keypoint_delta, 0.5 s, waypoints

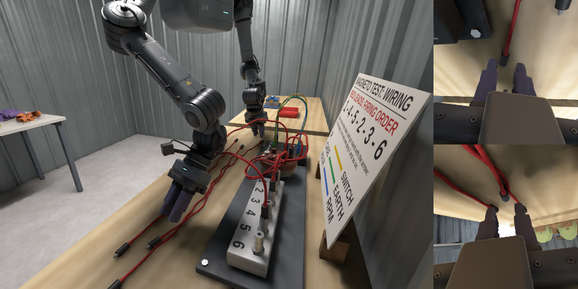R -115 333 379, -46 75 -47, 71 -1 -70, 25. L 200 334 930, 25 92 30, -76 0 65, 25. Base. Camera 396, -1 39 92, 100 2 0

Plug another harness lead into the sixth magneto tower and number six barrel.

R467521470498484480479484498 L507518507512489516512490516 B500500500
